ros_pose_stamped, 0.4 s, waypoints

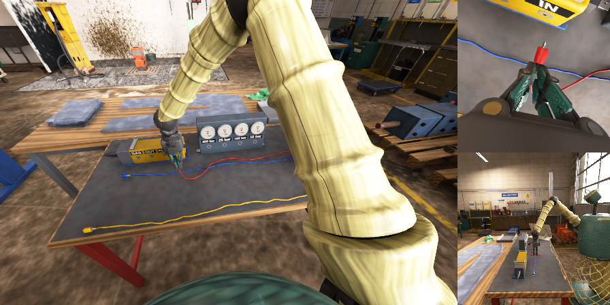R 739 4 72, 1 0 -100, -17 -98 0, 7. Base. Head -20 41. Camera 130 -29 616, 71 -26 -65, -34 -94 0
pose: {position: {x: 0.7386, y: 0.0039, z: 0.0723}, orientation: {x: 0.996, y: -0.088, z: 0.007, w: 0.001}}
gripper: {position: 0.0074}
base: {forward: 0.0000, left: 0.0000, turn_left: 0.000}
head: {pan: -0.346, tilt: 0.708}

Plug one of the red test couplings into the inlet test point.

pose: {position: {x: 0.7547, y: 0.0082, z: 0.0657}, orientation: {x: 0.996, y: -0.087, z: 0.007, w: 0.002}}
gripper: {position: 0.0000}
